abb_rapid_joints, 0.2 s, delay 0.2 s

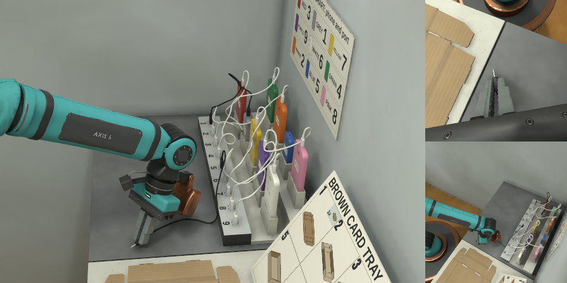R joints 11 1 119 -5 83 -11, 517 -107 30, -41 -1 -91, -4 100 0, 8. Base. Camera -73 -940 976, 57 60 -56, 74 -67 3
MoveAbsJ [10.7,1.2,119.1,-5.2,83.3,-11.1], vmax, fine, tool0;
g_MoveTo 8.0;
Set_base [0.0,0.0,0.0];

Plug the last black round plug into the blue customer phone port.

MoveAbsJ [10.1,-1.1,112.7,-2.8,77.1,-1.6], vmax, fine, tool0;
g_MoveTo 0.0;
